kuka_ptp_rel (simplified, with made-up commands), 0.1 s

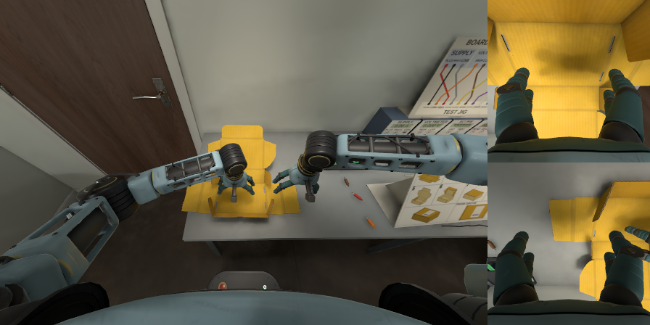R joints 98 53 -113 124 77 -72 -17, 412 -178 925, 13 -1 -99, 1 100 0, 112, tips 18 -66 131, 19 66 131, -19 67 131, -19 -66 131. L joints 55 21 -76 97 50 -91 -20, 445 30 851, 14 0 -99, 1 100 0, 112, tips 18 65 131, 19 -65 132, -19 -67 131, -19 66 131. Torso joints 728. Base. Head 0 52. Camera 129 -1 1421, 61 0 -79, 0 -100 0

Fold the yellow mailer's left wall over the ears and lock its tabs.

R: PTP_REL {A1 -0.33, A2 -0.13, A3 -0.25, A4 -0.19, A5 -0.42, A6 0.34, A7 0.09}
L: PTP_REL {A1 -0.25, A2 -0.28, A3 -0.23, A4 -0.64, A5 -0.33, A6 0.48, A7 -0.14}
SET_torso({t1 9.5})
